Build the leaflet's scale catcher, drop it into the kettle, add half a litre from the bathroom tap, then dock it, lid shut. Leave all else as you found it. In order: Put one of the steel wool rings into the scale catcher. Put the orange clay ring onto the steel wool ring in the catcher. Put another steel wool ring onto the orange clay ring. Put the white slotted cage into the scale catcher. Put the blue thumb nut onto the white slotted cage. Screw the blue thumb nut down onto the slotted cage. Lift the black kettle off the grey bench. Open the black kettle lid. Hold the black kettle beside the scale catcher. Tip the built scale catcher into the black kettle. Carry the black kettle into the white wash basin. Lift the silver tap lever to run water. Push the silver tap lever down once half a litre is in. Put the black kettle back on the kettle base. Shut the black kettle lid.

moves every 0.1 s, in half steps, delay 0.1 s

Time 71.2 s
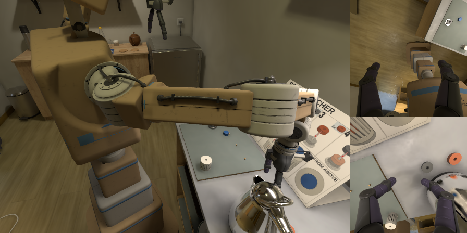C536 R583640341499600500482500402056t500464646i500536646e540547317 L480552482500600500554500416126t500575646i500426647e418487471

R526506396499504498500e494522471
R514508396499504498500e491524470
R505512392
R500512400
R498506438
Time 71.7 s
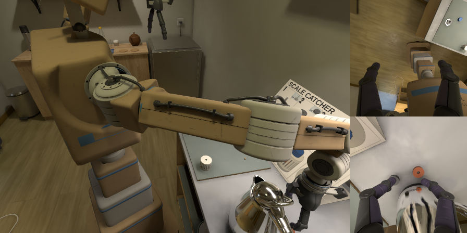C536 R588643314500600501479501402056t500464646i500536646e537552309 L480552482500600500554500416126t500575646i500426647e418488471

R497500476
hold
hold
hold
hold
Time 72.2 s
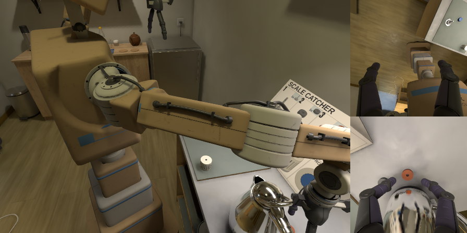C536 R588644311500600500479500402056t500464646i500536646e537552308 L480552483500600500554500416126t500575646i500426647e418488471

R495496503
R494496506
hold
hold
hold
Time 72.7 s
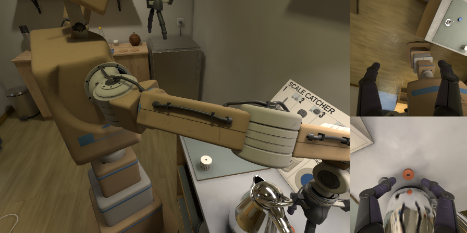C536 R587644312500600500479500402056t500464646i500536646e537552308 L480552483500600500554500416126t500575646i500426647e418488471

R497518502t500505500i500495500
R495538503
R495542503i500495500
R497532502499500498500t500504500i500495500
R498518501t500504500i500495500
